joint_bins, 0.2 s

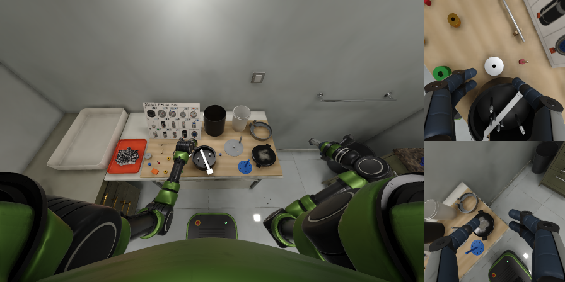R joints 58 2 131 61 -100 92, 425 -501 1242, 56 -26 -79, -63 -75 -20, 50, tips 0 -34 146, 12 33 147, -12 33 147. L joints -11 3 86 6 -47 148, 563 155 941, 15 22 -97, 82 -57 0, 62, tips 0 40 145, 12 -39 146, -12 -39 146. Torso joints 830. Base. Head 0 58. Camera 102 -1 1822, 53 0 -85, 0 -100 0

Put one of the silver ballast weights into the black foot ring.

128 128 128 128 128 128 101 128 128 128 128 128 128 128 128 128 131 130 121 131 133 124 126 128 128 128 128 128 128 128 128 128 128 128 128 128 128 128
